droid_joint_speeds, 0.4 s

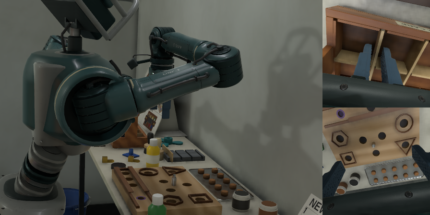R joints 108 6 -79 108 -69 96 -75, 284 50 258, 0 0 -100, 0 100 0, 110. L joints 29 102 -55 94 100 -64 -10, 302 588 40, 0 0 -100, 5 100 0, 17. Torso joints 353. Base. Camera -148 -1344 574, 29 93 -21, 96 -29 5

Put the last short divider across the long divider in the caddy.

[0.00, 0.00, 0.00, 0.00, 0.00, 0.00, 0.00, 0.00, 0.10, 0.16, 0.20, 0.07, 0.10, -0.29, -0.03, 0.85, 0.000, 0.000, 0.000, 0.000]
